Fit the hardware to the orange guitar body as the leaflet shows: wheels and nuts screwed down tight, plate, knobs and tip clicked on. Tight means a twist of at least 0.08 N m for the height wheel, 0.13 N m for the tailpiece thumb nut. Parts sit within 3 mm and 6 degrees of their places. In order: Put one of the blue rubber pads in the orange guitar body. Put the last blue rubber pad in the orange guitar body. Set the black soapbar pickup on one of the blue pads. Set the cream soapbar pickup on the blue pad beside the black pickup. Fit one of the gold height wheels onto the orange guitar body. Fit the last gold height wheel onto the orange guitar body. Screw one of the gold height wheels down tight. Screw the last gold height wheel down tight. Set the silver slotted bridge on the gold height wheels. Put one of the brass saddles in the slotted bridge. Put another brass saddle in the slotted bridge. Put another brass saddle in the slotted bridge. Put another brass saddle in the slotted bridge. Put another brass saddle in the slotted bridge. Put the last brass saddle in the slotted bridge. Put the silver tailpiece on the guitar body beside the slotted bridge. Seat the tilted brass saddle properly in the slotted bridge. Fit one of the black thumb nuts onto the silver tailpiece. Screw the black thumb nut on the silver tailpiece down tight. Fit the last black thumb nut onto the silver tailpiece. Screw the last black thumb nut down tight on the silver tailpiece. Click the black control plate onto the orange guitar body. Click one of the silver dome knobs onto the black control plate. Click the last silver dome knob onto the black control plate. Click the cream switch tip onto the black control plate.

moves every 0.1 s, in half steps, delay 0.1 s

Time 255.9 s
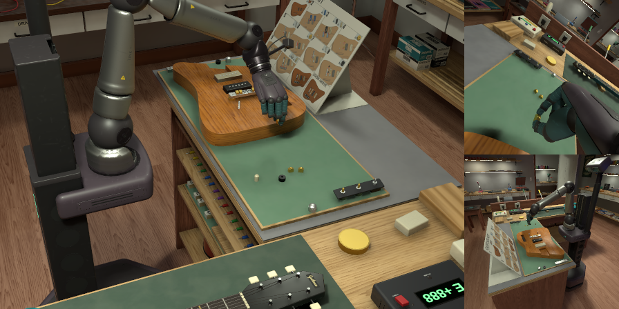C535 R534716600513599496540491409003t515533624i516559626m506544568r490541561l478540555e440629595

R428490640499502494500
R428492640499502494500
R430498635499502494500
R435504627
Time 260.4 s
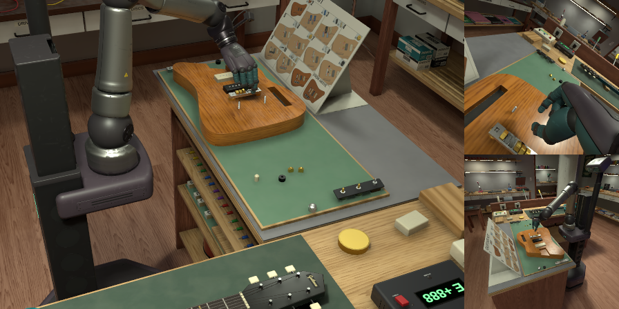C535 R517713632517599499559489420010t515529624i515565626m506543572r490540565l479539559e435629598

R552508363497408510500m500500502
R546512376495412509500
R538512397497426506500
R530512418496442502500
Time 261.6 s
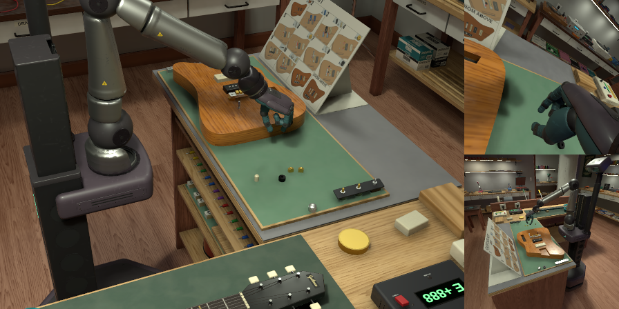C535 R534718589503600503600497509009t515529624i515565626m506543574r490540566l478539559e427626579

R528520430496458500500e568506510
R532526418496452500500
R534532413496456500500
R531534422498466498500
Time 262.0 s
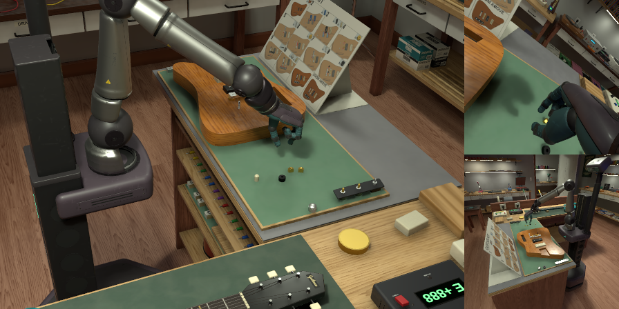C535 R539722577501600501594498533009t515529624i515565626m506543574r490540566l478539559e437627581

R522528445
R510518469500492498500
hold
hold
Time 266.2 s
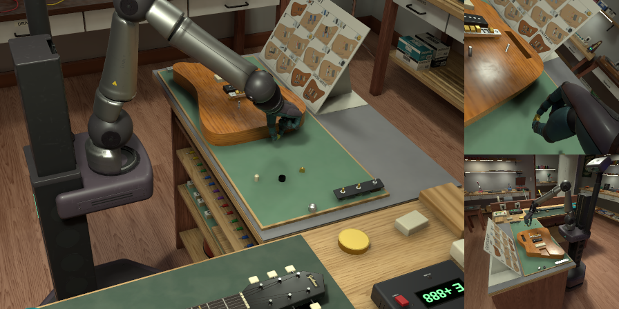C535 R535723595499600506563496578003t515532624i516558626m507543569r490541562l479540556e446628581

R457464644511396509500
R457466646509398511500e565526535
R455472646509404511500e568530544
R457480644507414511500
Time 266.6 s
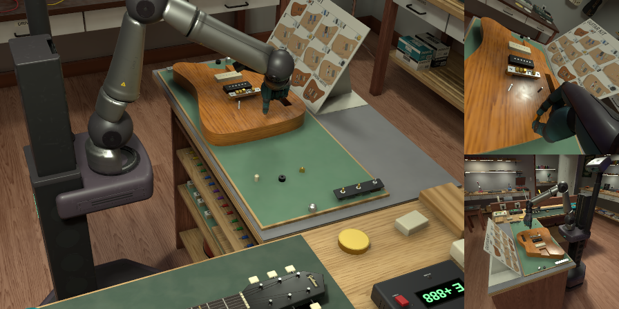C535 R527717619490599508508493599003t515532624i516558626m507543569r490541562l479540556e454631584

R458490636505426509500
R465504611503448508500
R473516582502468504500
R483516544
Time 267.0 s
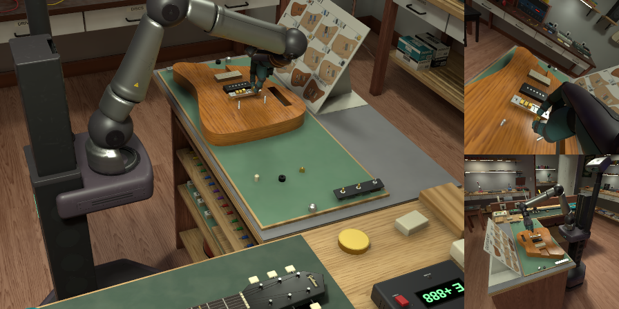C535 R519715642482598504464489593003t515532624i516558626m507543569r490541562l479540556e464636592

R492510519
hold
hold
hold
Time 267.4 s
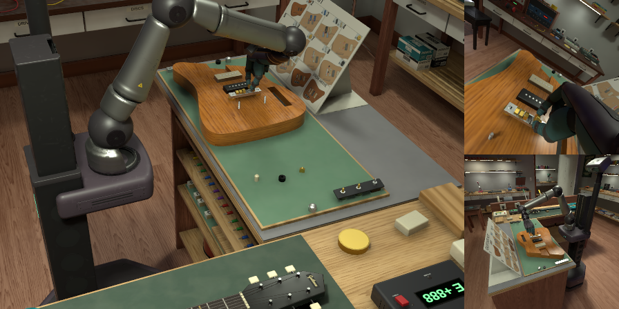C535 R517717648481598504458489590003t515532624i516558626m507543569r490541562l479540556e466638595

hold
Rt500505499m500500499r500500499l500500499
R500498496
hold
hold
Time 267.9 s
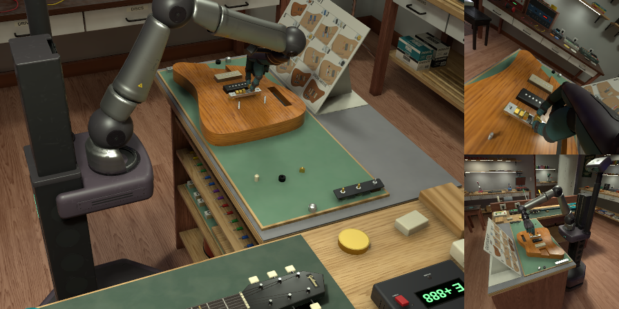C535 R517717648481598504459488590003t515533624i516558626m507544569r490541561l479540555e466638594

hold
R500504498
R498510498
R498514500
R498512500
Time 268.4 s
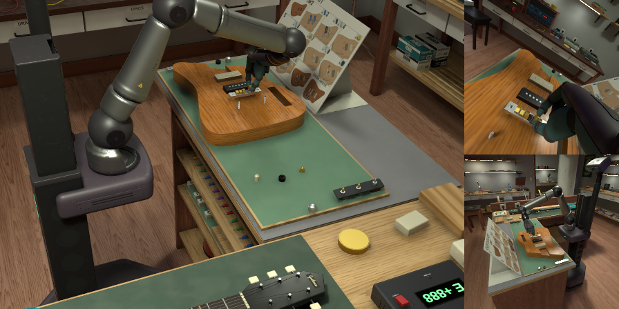C535 R518718648481598504459488590003t515533624i516558626m507544569r490541561l479540555e466638595

R500508498
R502504498
R503502496
R502502498
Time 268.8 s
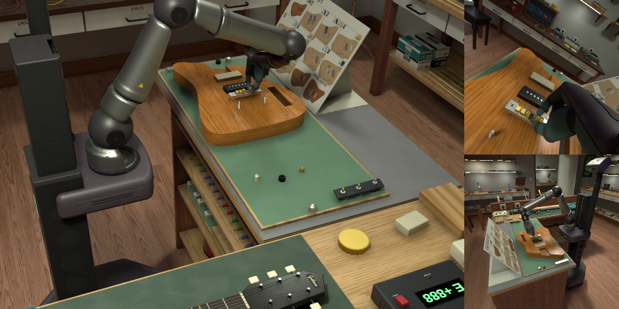C535 R518720648481598504459488590003t515533624i516558626m507544569r490541561l479540555e467638595

hold
R498502498
hold
hold
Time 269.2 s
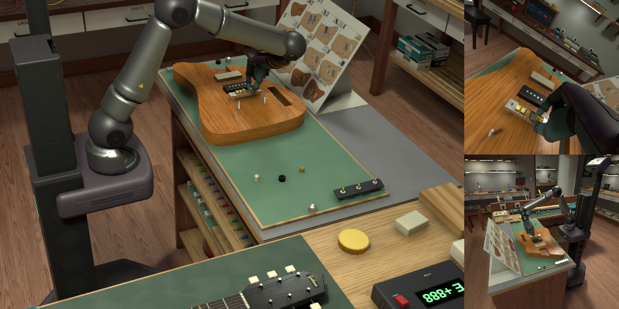C535 R518720648481598504459488590003t515533624i516558626m507544569r490541561l479540555e467639595

hold
Rt500502499i500498499
Rt501500500i500499500
Rt500498500i500502500
Rt500496500i500504500
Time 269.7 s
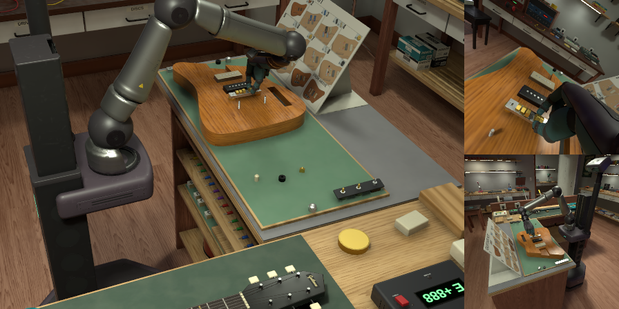C535 R518720648481598504459488590004t515532624i516559626m507544569r490541561l479540555e467639595

Rt499493500i499508499m500500502r500500501l500500501
Rt500494500r500500502l500500502
Rt500499500i499504500m500500502r500499503
Rm500500502r500499503l500500502
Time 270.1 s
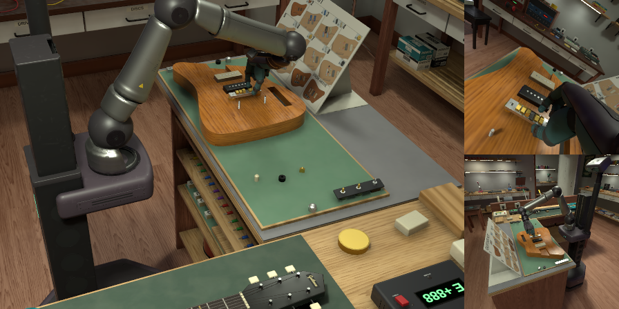C535 R518721648481598504459488590014t515526624i515566625m507544570r490541562l478540556e467639595

R501488492500504500500i500499500m500500502r500500502
R506468481500510498500m500500502r500500502l500500502
R516454452498528498500m499500502
R528452416498550496500l500499501
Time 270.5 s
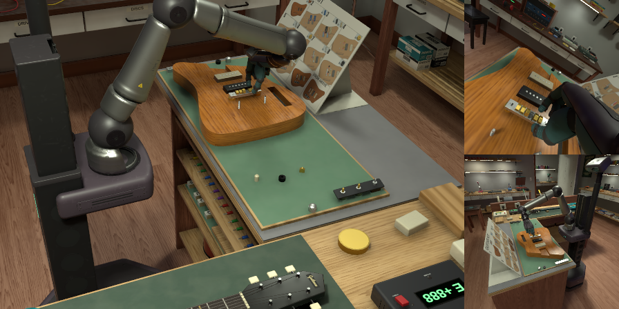C535 R519718647481598504462489592012t515527624i515566625m507543573r490540565l478540558e466638594

R539464387497574494500l501499501
R543480374497592492500m500500501
R545494372495600491500
R544504376493604493500
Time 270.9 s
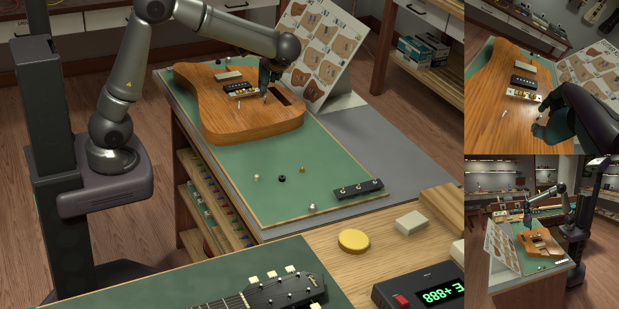C535 R526712629488599509504491600012t515527624i515566625m506543574r491540566l479539560e456632587

R542510380491604493500
R541514384491606495500
R541516386489606495500
R541520386490606497500
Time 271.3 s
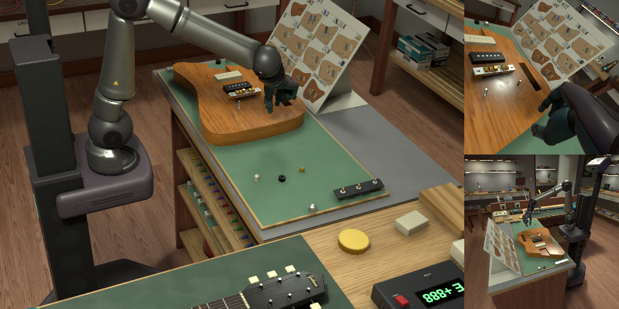C535 R534714609497599510560494579012t515527624i515566625m506543574r491540566l479539560e443628582

R543524386490604497500
R544528382490604499500
R548530377490600501500
R550534377490596501500e539512544
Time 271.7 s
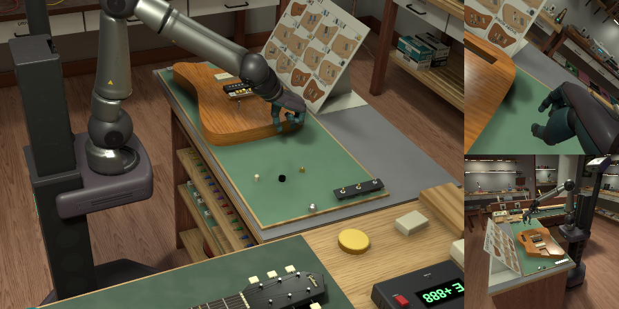C535 R541719589501600505595497530012t515527624i515566625m506543574r491540566l479539560e438627581

R547538388490578501500
R537538409492552501500
R527530436494528501500
R512520464
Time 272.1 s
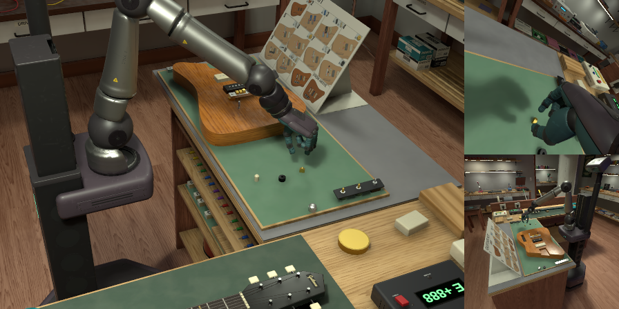C535 R549725571501600501599499488012t515527624i515566625m506543574r491540566l479539560e445629588

R504508485
hold
hold
hold
hold
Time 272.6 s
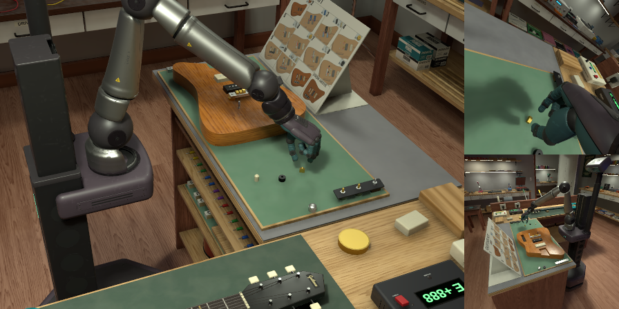C535 R550727568501600499599499485012t515527624i515566625m506543574r491540566l479539560e449630589

hold
R498498502
hold
hold
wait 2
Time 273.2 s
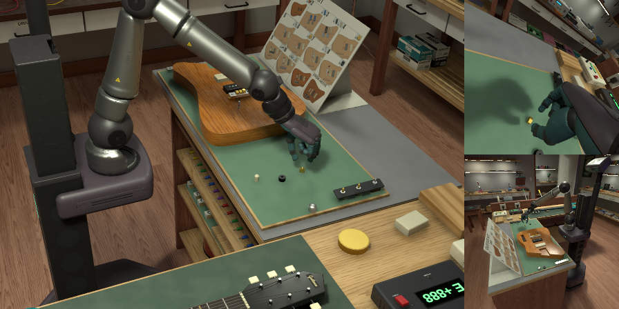C535 R550727569501600499599499485012t515527624i515566625m506543574r491540566l479539560e449630589

R500520498502506500500
R502538498502510500500
R502550498502512500500
R502544498500510498500
R498528496
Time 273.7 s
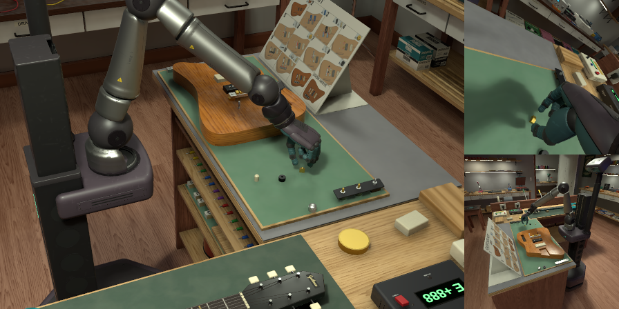C535 R551732569501600500598499481012t515527624i515566625m506543574r491540566l479539560e452631590

hold
hold
hold
hold
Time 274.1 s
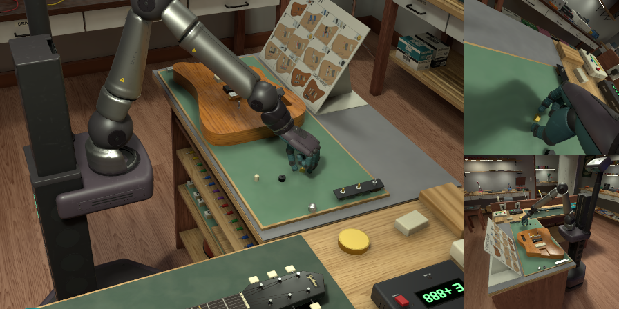C535 R551735568502600500598498478012t515527624i515566625m506543574r491540566l479539560e454632591

Rt500505500i500495500
hold
Rt500505500i500495500
Rt500505500i501494500
Rt500504500i501495500
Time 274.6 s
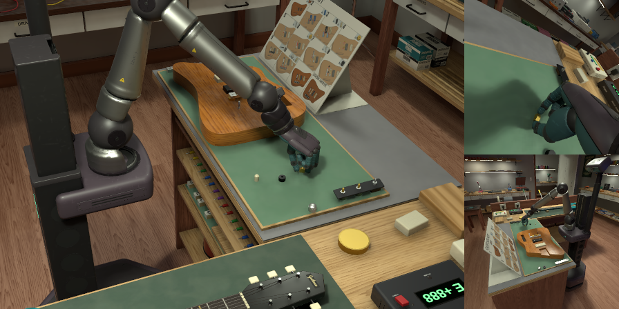C535 R551735568502600500598498478004t515533624i515561626m506543574r491540566l479539560e454632591

Rt500501500i500498500
Rt500504498i500495498m500500499r500501499l500500499
Rm500500497r500500497l500500498
Rt501507498i501494498l500500497
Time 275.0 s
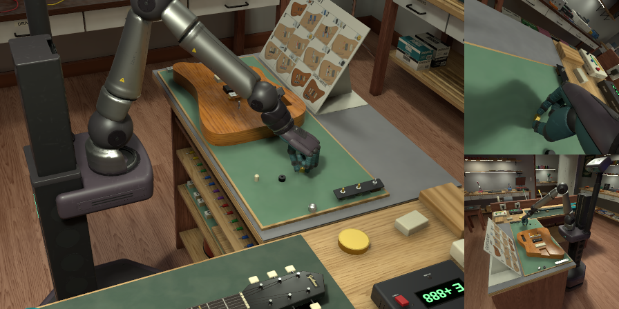C535 R551735568502600500598498478003t515533624i516559626m506543574r491540565l479539559e454632591

Rm500500497r499500497
Rt501506499i501495499m500500497l500501498
Rr500501498
hold
hold
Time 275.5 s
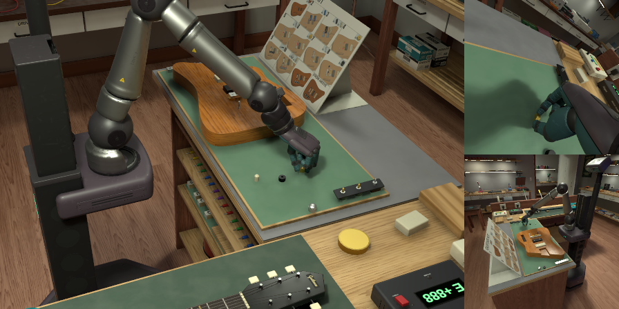C535 R551735568502600500598498478002t515534624i516559626m506544569r490541561l479540556e454632591

R493480513502502500500
R485462528502506500500
R474448553502514498500
R464448573502522498500e430492551
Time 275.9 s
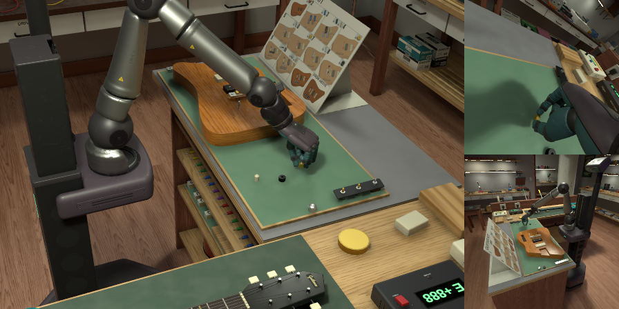C535 R550732571502600501597498476002t515534624i516559626m506543569r490541561l479540556e451632593

R458452588503530496500e422494552
R455456592503534496500e421496546
R453460596503538494500e425500543
R448462605503544492500e425506545
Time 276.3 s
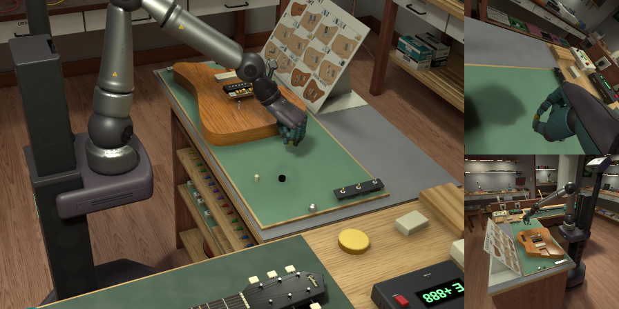C535 R543724586504600502592497461002t515534624i516559626m506543569r490541561l479540556e439630601

R444464618503552490500e423518564
R437464630503558490500e422534588
R434466641503560490500
R431468645503560490500
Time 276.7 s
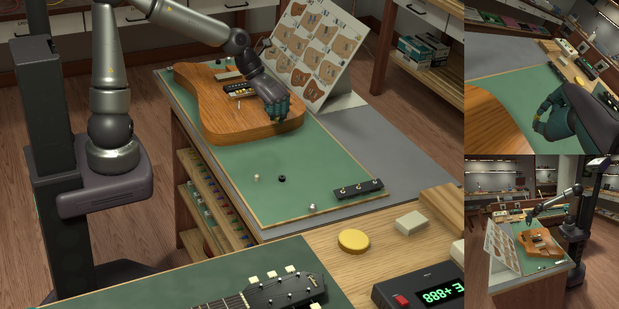C535 R533718606511599502576493435002t515534624i516559626m506543569r490541561l479540556e425633611

R429474649501560490500
R429484647501556490500
R433494645499548492500
R440508626499538494500
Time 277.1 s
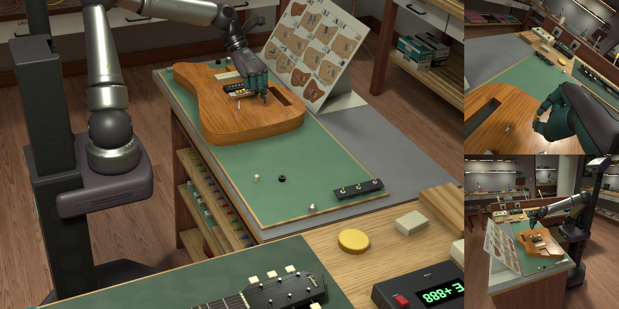C535 R522713630518598498549489413002t515534624i516559626m506543569r490541561l479540556e414643628

R453522598500524498500
R469528564500514500500
R484522532
hold
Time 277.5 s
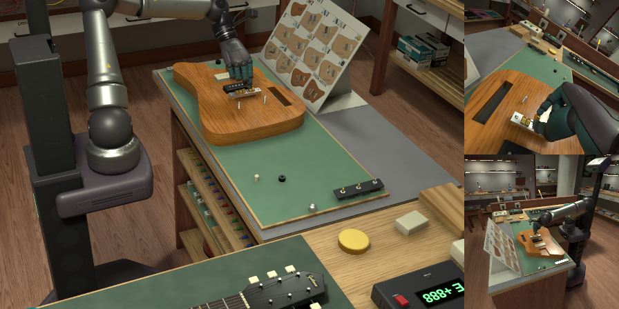C535 R514716646520598494536487407002t515534624i516559626m506543569r490541561l479540556e411653639

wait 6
R500498496
hold
hold
R500506496
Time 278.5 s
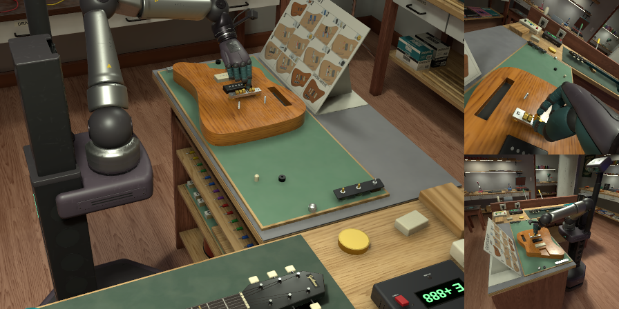C535 R514717647519598494535488407002t515534624i516559626m506543569r490541561l479540556e411654640

R499512494
R499516494
R498512496
R498508498
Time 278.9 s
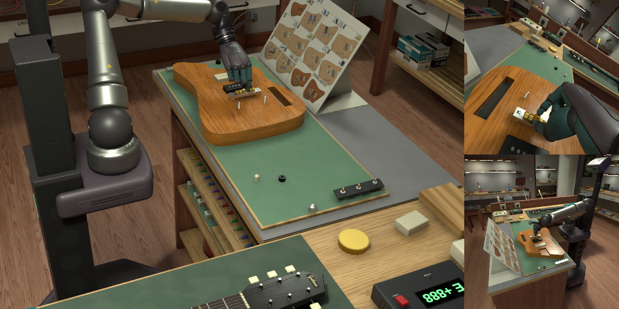C535 R514719646519598494535488407002t515534624i516559626m506543569r490541561l479540556e411655640

R496504498
R496502498
R496502498
R498502498
